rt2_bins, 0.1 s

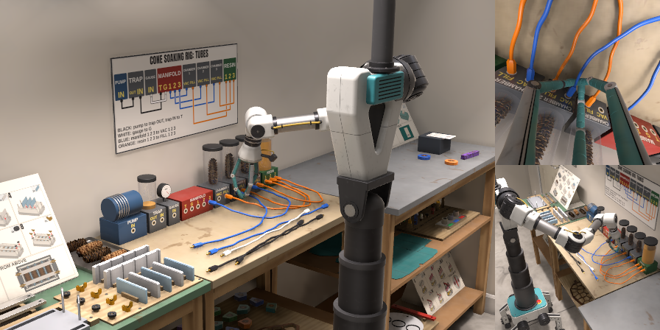R 674 -281 880, 23 -1 -97, 2 100 -1, 2, tips 0 -10 198, 3 -3 199, 6 7 198. Base. Camera -891 1451 1634, 64 -72 -26, -75 -66 0

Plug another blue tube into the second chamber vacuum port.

0 128 128 128 128 128 128 179 128 128 128 128 128 128 128 128 128 128 128 128
